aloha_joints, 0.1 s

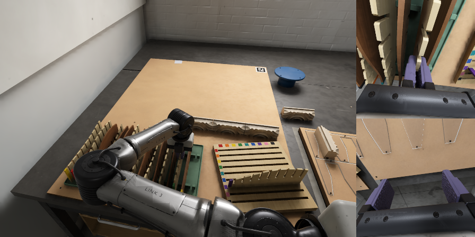R joints 85 77 -73 128 97 -100 52, 379 -360 220, 0 0 -100, 0 -100 0, 94. L joints 98 83 -106 115 -93 82 32, 406 459 116, 0 0 -100, 1 -100 0, 6. Torso joints 246. Camera -130 357 756, 75 16 -64, 20 -98 -1
[1.712, 1.452, -1.851, 2.006, -1.616, 1.433, 0.563, 0.06, 1.477, 1.336, -1.266, 2.232, 1.685, -1.752, 0.903, 1.00, 0.246]

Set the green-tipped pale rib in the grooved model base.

[1.782, 1.459, -1.764, 2.013, -1.543, 1.573, 0.560, 0.00, 1.477, 1.335, -1.266, 2.232, 1.685, -1.752, 0.903, 1.00, 0.246]
